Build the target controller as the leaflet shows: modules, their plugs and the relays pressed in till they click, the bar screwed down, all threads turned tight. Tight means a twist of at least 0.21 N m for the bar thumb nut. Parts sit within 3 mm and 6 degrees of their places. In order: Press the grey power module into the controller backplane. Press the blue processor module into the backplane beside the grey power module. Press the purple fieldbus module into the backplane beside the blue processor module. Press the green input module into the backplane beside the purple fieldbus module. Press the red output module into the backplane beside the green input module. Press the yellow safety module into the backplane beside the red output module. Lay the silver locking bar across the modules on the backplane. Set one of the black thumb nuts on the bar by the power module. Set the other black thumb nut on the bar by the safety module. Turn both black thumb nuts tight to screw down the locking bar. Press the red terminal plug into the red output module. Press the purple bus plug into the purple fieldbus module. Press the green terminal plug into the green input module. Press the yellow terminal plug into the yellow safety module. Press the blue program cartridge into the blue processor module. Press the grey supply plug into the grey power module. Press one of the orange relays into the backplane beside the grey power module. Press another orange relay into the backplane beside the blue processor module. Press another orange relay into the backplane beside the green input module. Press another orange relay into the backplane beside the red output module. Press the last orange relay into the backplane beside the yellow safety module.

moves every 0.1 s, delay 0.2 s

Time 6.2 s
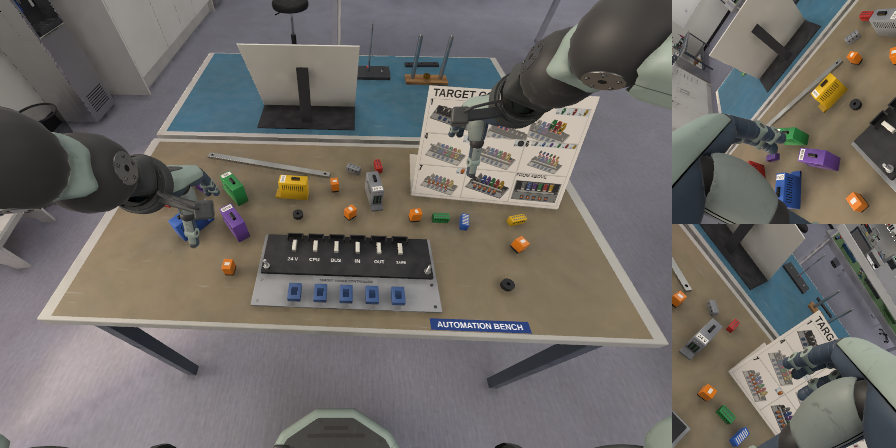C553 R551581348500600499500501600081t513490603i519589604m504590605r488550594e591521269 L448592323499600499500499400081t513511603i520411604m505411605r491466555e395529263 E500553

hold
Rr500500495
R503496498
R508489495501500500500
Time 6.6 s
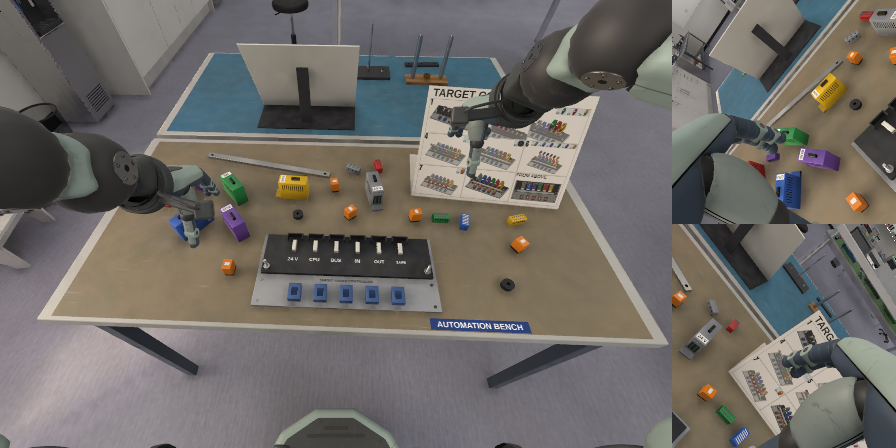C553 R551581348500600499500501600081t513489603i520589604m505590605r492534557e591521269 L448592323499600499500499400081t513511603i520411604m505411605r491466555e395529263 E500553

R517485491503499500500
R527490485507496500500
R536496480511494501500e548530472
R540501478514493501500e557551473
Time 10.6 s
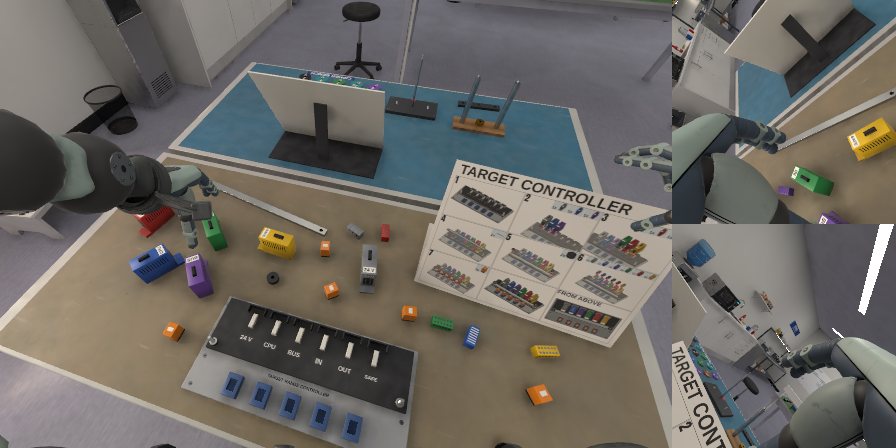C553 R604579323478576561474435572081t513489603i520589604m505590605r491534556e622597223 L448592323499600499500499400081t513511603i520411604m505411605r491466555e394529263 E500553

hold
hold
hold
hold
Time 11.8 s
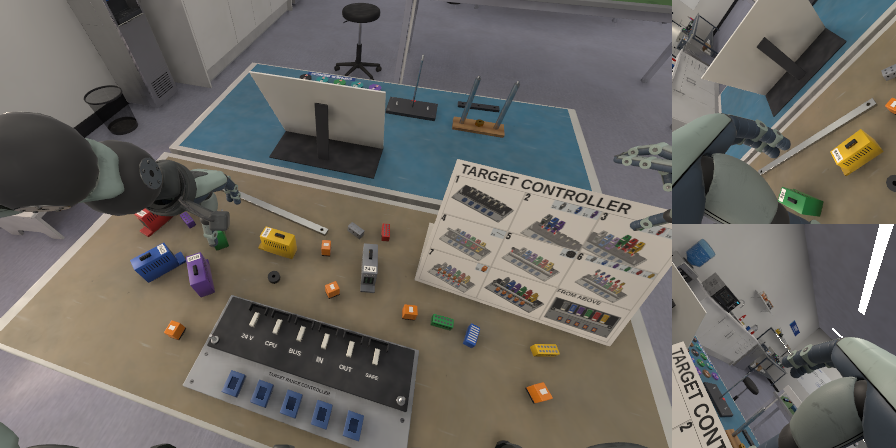C553 R605579323478577560474436572081t513489603i520589604m505590605r491534556e622597223 L458599326499600500475499403066t513501605i520424605m505421605r491466555e396531270 E500553

L530520507501519499500t500501500i501500500m500501500
L530521507500519499500t500484500i500507500m500509499r500500499
L530521507500520499500t500499500i500501500m500501500r500500501
L530521507501520500500t500494500i500504500m500504500r500499500e513516525
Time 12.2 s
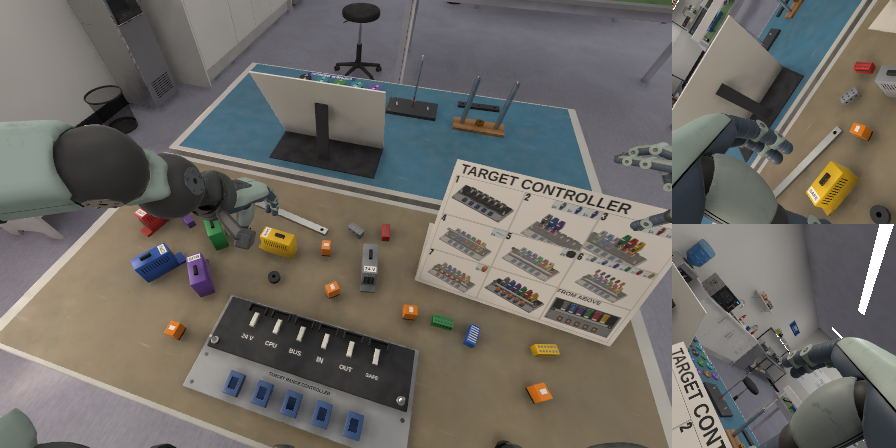C553 R605579323478577560474436572081t513489603i520589604m505590605r491534556e622597223 L470607328499600500452499412060t513498605i520425606m505425605r491466555e401535279 E500553

L529520507501519500500t500505500i500498500m500497501r500500501
L529521507500519500500t500503499m500498500
L529521507500520499500
L530521507500520499500
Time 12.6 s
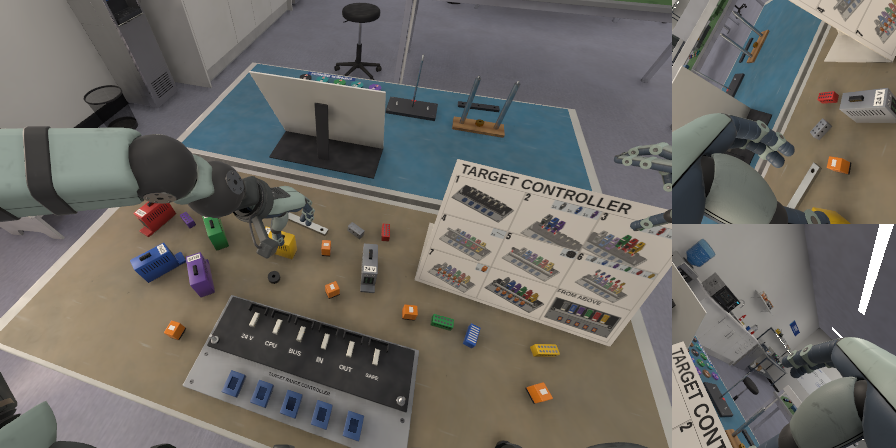C553 R605579323478577560474436572081t513489603i520589604m505590605r491534556e622597223 L483616332499600500429499429052t513493605i520428606m505428605r491466556e408541289 E500553

L530520507501520499500
L530520506501519500500
L530521506500519500500
L530521507500520500500
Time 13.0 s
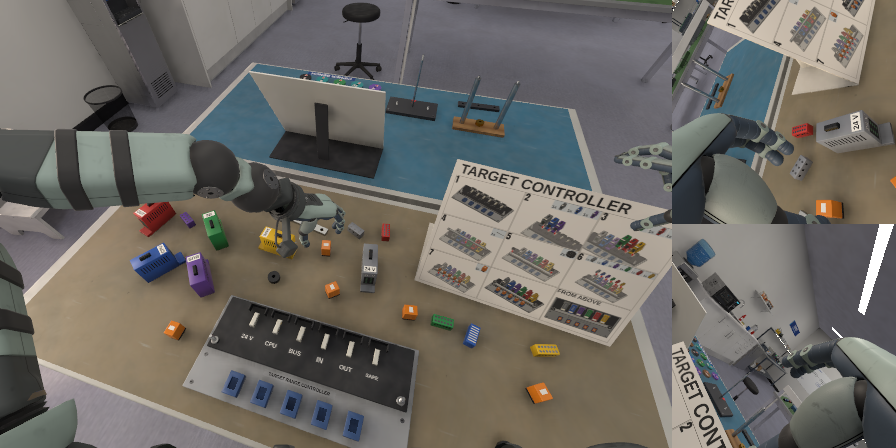C553 R604579323478577560474436572081t513489603i520589604m505590605r491534556e622597223 L497626335499600500411499455056t513495604i520427606m505426605r491466556e417547298 E500553

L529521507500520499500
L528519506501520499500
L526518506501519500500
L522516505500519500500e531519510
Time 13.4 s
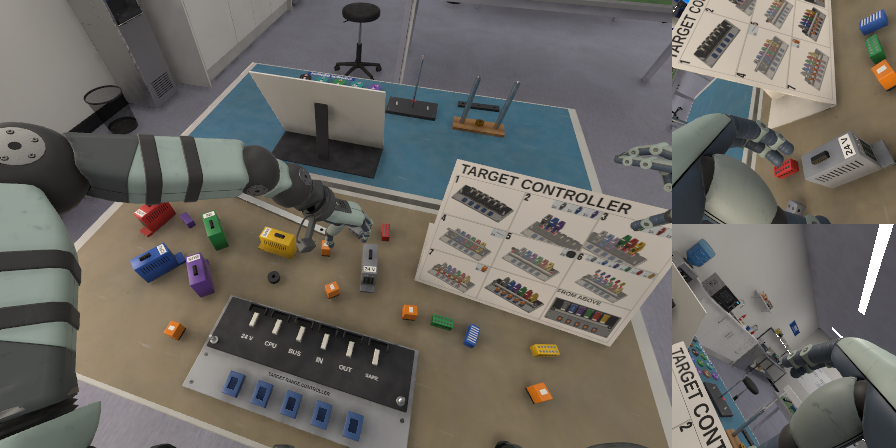C553 R604579323478577560474436572081t513489603i520589604m505590605r491534556e621597223 L508634338500600500402500479056t513495604i520427606m505426605r491466556e431553305 E500553

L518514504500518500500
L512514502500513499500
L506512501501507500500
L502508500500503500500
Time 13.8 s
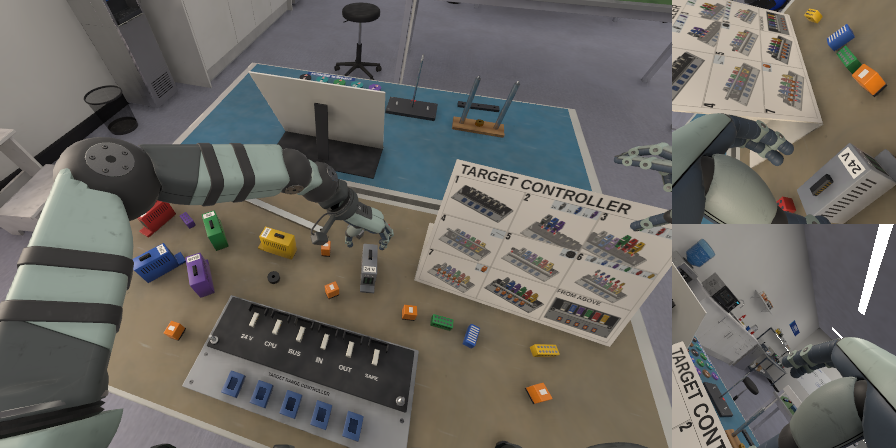C553 R604580323478577560474436572081t513489603i520589604m505590605r491534556e621597222 L517641340500600500400500506056t513495604i520427606m505426605r491466556e442560308 E500553

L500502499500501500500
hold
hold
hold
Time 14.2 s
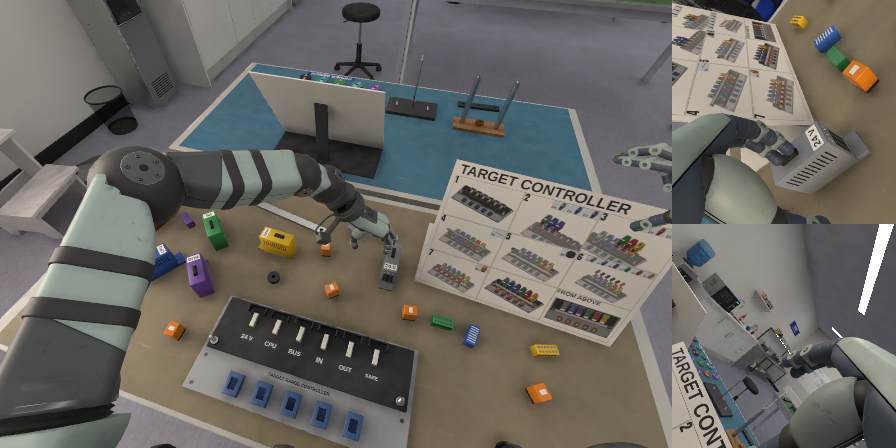C553 R604580323478577560474436572081t513489603i520589604m505590605r491534556e621597222 L519644340500600500401500510056t513495604i520427606m505426605r491466556e444562308 E500553

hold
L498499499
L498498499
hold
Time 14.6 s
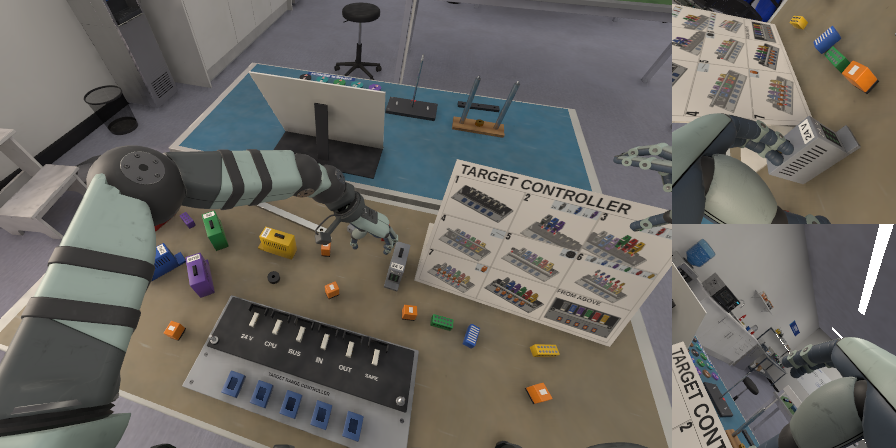C553 R604580323478577560474436572081t513489603i520589604m505590605r491534556e621597222 L519644340500600500401500510056t513495604i520427606m505426605r491466556e444562308 E500553

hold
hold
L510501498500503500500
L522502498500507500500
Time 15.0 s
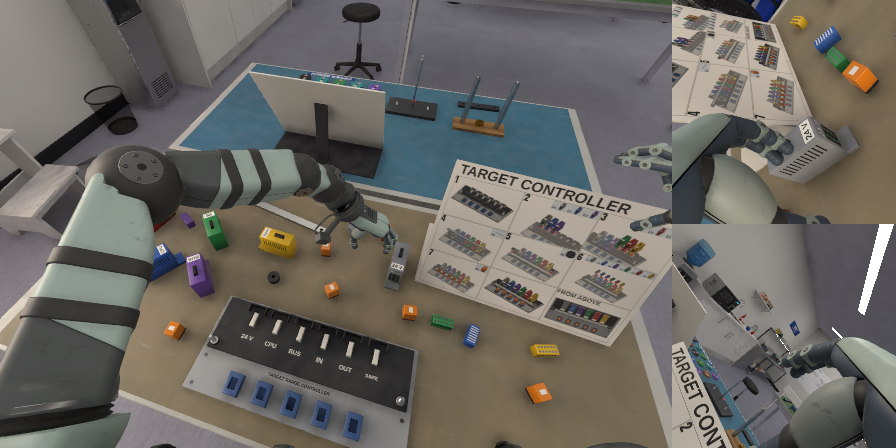C553 R604580323478577560474436572081t513489603i520589604m505590605r491534556e621597223 L519644340500600500401500510056t513495604i520427606m505426605r491466556e444562308 E500553

L532503498500512500500
L534502499500514500500
L530501498501513500500
L521501498501509499500
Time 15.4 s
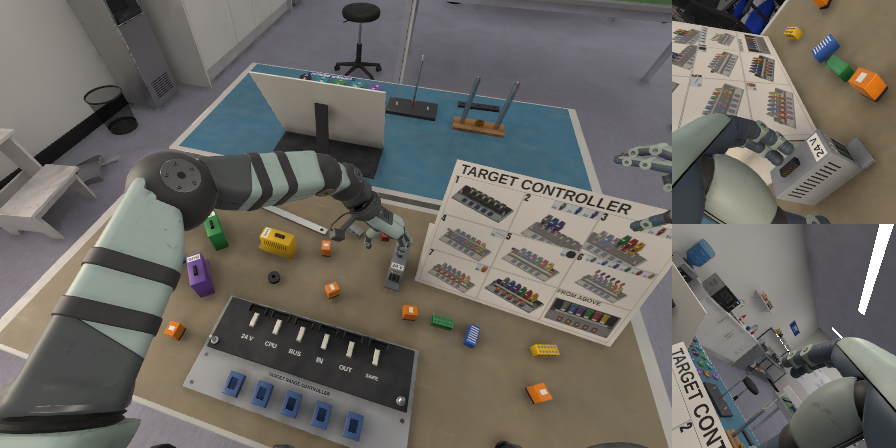C553 R604580323478577560474436572081t513489603i520589604m505590605r491534556e621597222 L530645340500600500403500525056t513495604i520427606m505426605r491466556e457565308 E500553

L511500498500505499500
hold
hold
hold
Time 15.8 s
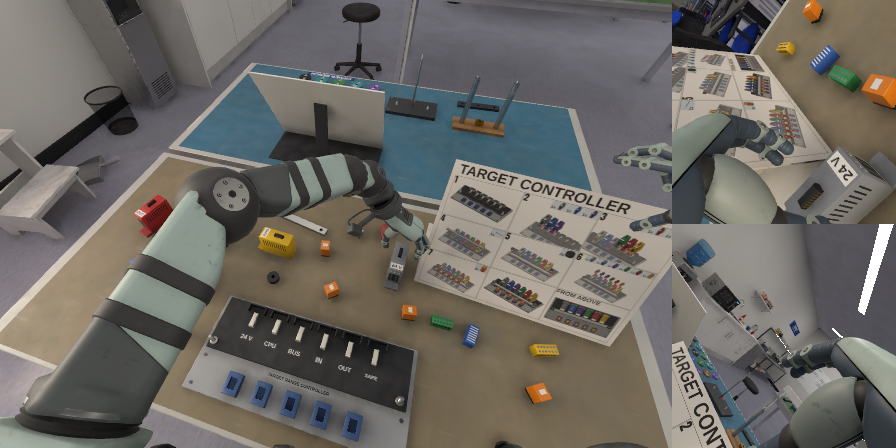C553 R604580323478577560474436572081t513489603i520589604m505590605r491534556e621597223 L536645340500600500406500533056t513495604i520427606m505426605r491466556e465568306 E500553

L499509499501500500500t500496500i500501500m500502500
L499518499t500493500i500504500m500505500
L499521499
L499517499t500494500i500504500m500505500
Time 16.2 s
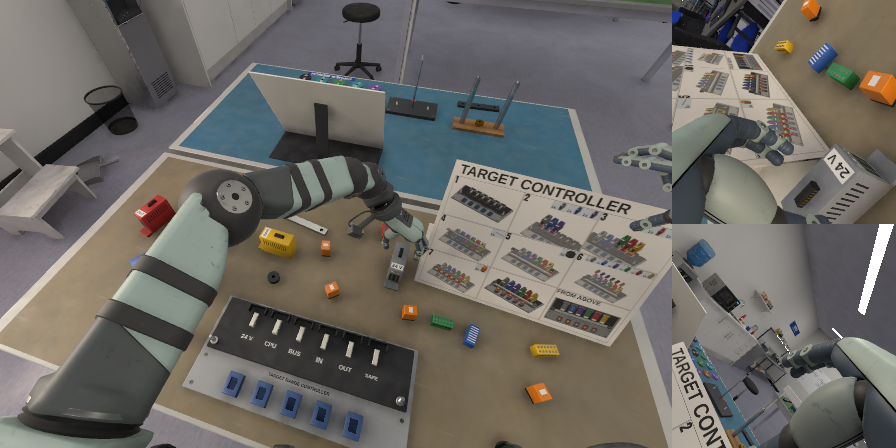C553 R604580323478577560474436572081t513489603i520589604m505590605r491534556e621597223 L536649340500600500406500533052t513492604i520428606m505428605r491466556e466571306 E500553

L499510498t500496500i500504500m500505500
Lt500496500i500504500m500505500
Lt500497500i500505500m500505500
Lt500497500i500505500m500505500
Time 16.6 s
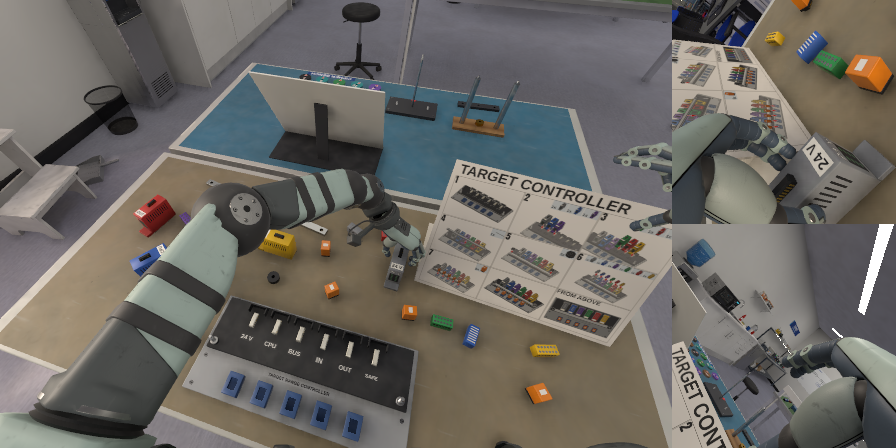C553 R604580323478577560474436572081t513489603i520589604m505590605r491534556e621597222 L536654340500600500406500533040t513486604i520433606m505434605r491466556e467574306 E500553

Lt500497500i500506500m500505500
Lt500497500i500506500m500505500
Lt500497501i500506500m500499500
Lt500497500i500502500m500502500
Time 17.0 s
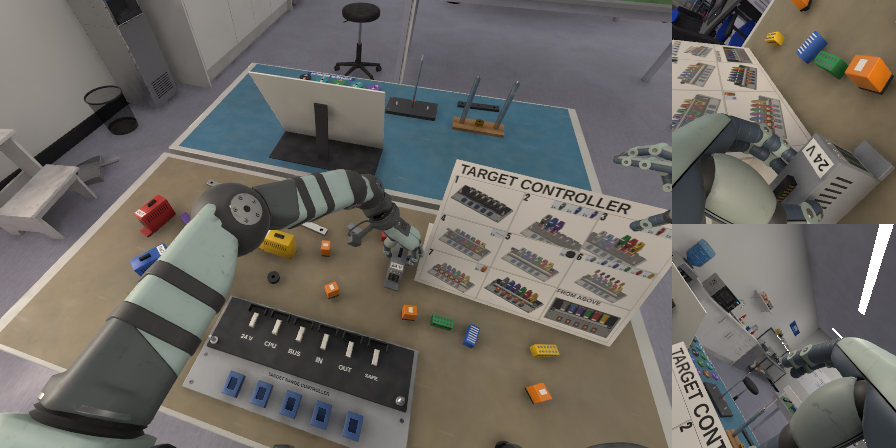C553 R604580323478577560474436572081t513489603i520589604m505590605r491534556e621597223 L536654340500600500406500533032t513484604i520440606m505439605r491466556e467574306 E500553

Lt501488497i499505498m500506498r500500498
Lt501480494i499510497m500510496
L498497499t502478494i499512497m499511496r500500497
L498485499t502478494i499512497m499511497
L496473497r500500498
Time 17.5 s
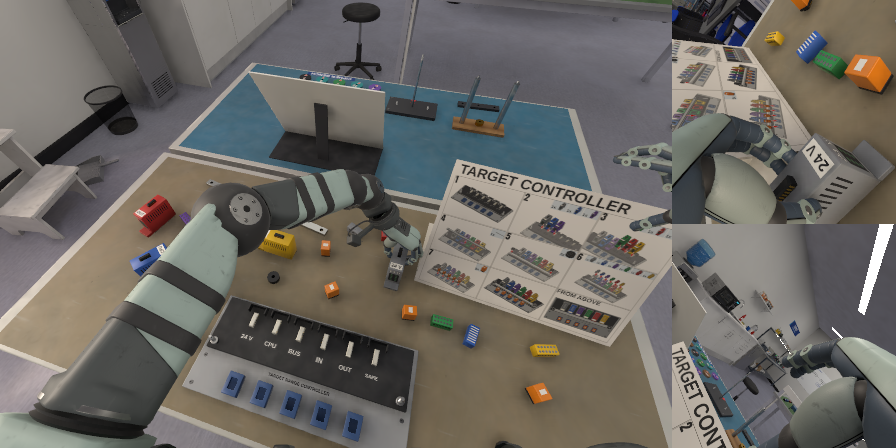C553 R604580323478577560474436572081t513489603i520589604m505590605r491534556e621597222 L536654340500600500406500533029t513482604i520441605m506440605r491466554e466574306 E500553

L486465492r500500498
L472464486501500501500r500500498e465466503
L459474482
L452487479501500502500r500500498
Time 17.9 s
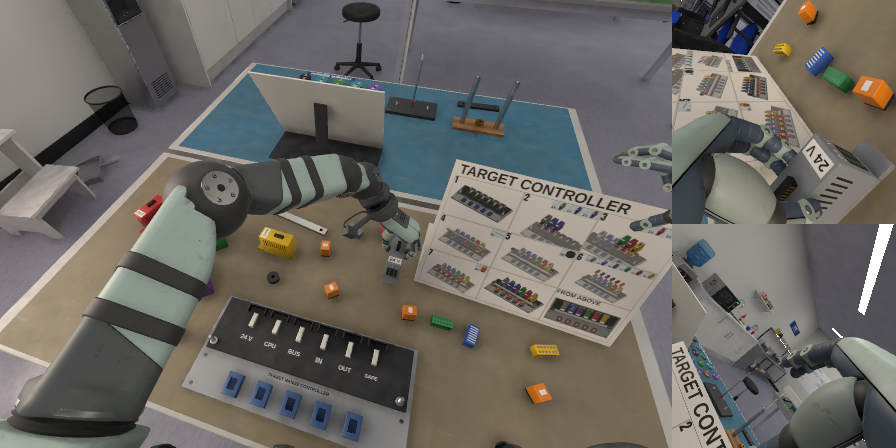C553 R604580323478577560474436572081t513489603i520589604m505590605r491534556e621597222 L530642337499600501406499533029t513482604i520441605m505441605r491466551e457562307 E500553

L449496477
L449499476501499503500
L450500476501499504500r500499498
L449499476502499504500
